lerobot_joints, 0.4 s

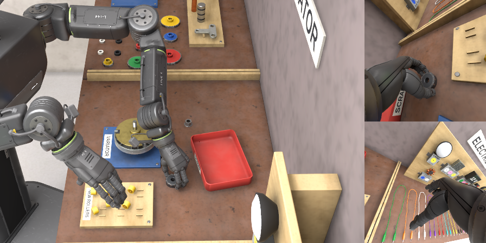R joints 141 54 -121 90 99 -71 32, 561 -308 341, 0 0 -100, 100 0 0, 81, tips 13 -10 103, 18 89 104, 3 90 105, -11 90 102, -24 88 86. L joints 95 24 -115 92 58 -43 63, 580 23 13, 0 0 -100, -90 43 0, 41, tips 12 -12 105, 20 -66 105, 5 -66 105, -8 -34 48, -18 -34 44. Torso joints 634. Base. Camera 979 -905 1235, -27 66 -70, 92 39 1
{"right_j1.pos": 141.4, "right_j2.pos": 53.8, "right_j3.pos": -120.7, "right_j4.pos": 90.0, "right_j5.pos": 98.8, "right_j6.pos": -71.2, "right_j7.pos": 32.4, "right_grip.pos": 100, "right_thumb_x.pos": 12.5, "right_thumb_y.pos": -10.4, "right_thumb_z.pos": 103.3, "right_index_x.pos": 17.7, "right_index_y.pos": 89.0, "right_index_z.pos": 104.3, "right_middle_x.pos": 3.3, "right_middle_y.pos": 89.6, "right_middle_z.pos": 105.3, "right_ring_x.pos": -10.5, "right_ring_y.pos": 89.9, "right_ring_z.pos": 102.2, "right_little_x.pos": -23.7, "right_little_y.pos": 87.8, "right_little_z.pos": 85.8, "left_j1.pos": 94.9, "left_j2.pos": 23.8, "left_j3.pos": -115.4, "left_j4.pos": 92.0, "left_j5.pos": 58.1, "left_j6.pos": -42.9, "left_j7.pos": 62.8, "left_grip.pos": 51, "left_thumb_x.pos": 12.2, "left_thumb_y.pos": -12.4, "left_thumb_z.pos": 104.7, "left_index_x.pos": 20.2, "left_index_y.pos": -66.3, "left_index_z.pos": 105.4, "left_middle_x.pos": 5.2, "left_middle_y.pos": -65.8, "left_middle_z.pos": 105.4, "left_ring_x.pos": -7.9, "left_ring_y.pos": -34.1, "left_ring_z.pos": 47.8, "left_little_x.pos": -17.9, "left_little_y.pos": -33.8, "left_little_z.pos": 43.6, "t1.pos": 633.7, "forward.pos": 0.0, "left.pos": 0.0, "turn_left.pos": 0.0}

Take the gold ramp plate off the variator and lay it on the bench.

{"right_j1.pos": 141.4, "right_j2.pos": 53.9, "right_j3.pos": -120.7, "right_j4.pos": 90.0, "right_j5.pos": 98.8, "right_j6.pos": -71.2, "right_j7.pos": 32.4, "right_grip.pos": 100, "right_thumb_x.pos": 12.5, "right_thumb_y.pos": -10.3, "right_thumb_z.pos": 103.3, "right_index_x.pos": 17.8, "right_index_y.pos": 89.0, "right_index_z.pos": 104.3, "right_middle_x.pos": 3.3, "right_middle_y.pos": 89.6, "right_middle_z.pos": 105.3, "right_ring_x.pos": -10.6, "right_ring_y.pos": 89.9, "right_ring_z.pos": 102.2, "right_little_x.pos": -23.7, "right_little_y.pos": 87.8, "right_little_z.pos": 85.8, "left_j1.pos": 99.9, "left_j2.pos": 25.8, "left_j3.pos": -113.2, "left_j4.pos": 95.5, "left_j5.pos": 63.9, "left_j6.pos": -46.4, "left_j7.pos": 59.7, "left_grip.pos": 61, "left_thumb_x.pos": 12.2, "left_thumb_y.pos": -7.8, "left_thumb_z.pos": 104.7, "left_index_x.pos": 20.2, "left_index_y.pos": -69.5, "left_index_z.pos": 105.4, "left_middle_x.pos": 5.2, "left_middle_y.pos": -69.9, "left_middle_z.pos": 105.4, "left_ring_x.pos": -7.9, "left_ring_y.pos": -34.0, "left_ring_z.pos": 54.1, "left_little_x.pos": -18.1, "left_little_y.pos": -32.4, "left_little_z.pos": 48.7, "t1.pos": 633.8, "forward.pos": 0.0, "left.pos": -0.1, "turn_left.pos": 0.0}
